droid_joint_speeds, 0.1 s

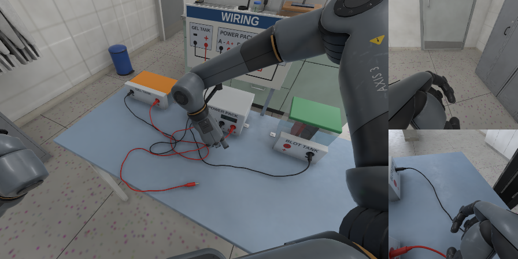R joints 109 46 -123 92 -64 81 50, 480 -174 100, 37 -34 -86, -93 -18 -33, 14, tips 18 25 107, 26 66 109, 6 44 75, -13 40 67. L joints 67 102 -87 127 -128 97 19, 397 463 110, 57 41 -71, 70 -70 15, 13, tips 17 -26 107, 26 -67 109, 6 -44 75, -13 -40 67. Torso joints 616. Base. Head -12 49. Camera 127 -15 568, 65 -13 -75, -20 -98 0

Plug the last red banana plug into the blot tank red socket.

[-0.15, -0.47, 0.19, -0.19, 0.51, 0.17, 0.68, 0.86, 0.000, 0.000, 0.000, 0.000, 0.000, 0.000, 0.000, 0.000, 0.000, 0.000, 0.000, 0.000, 0.00, -0.01, 0.00, -0.01, 0.00, 0.00, 0.00, 0.87, 0.000, 0.000, 0.000, 0.000, 0.000, 0.000, 0.000, 0.000, 0.000, 0.000, 0.000, 0.000, 0.000, 0.000, 0.000, 0.00, 0.00, 0.00]
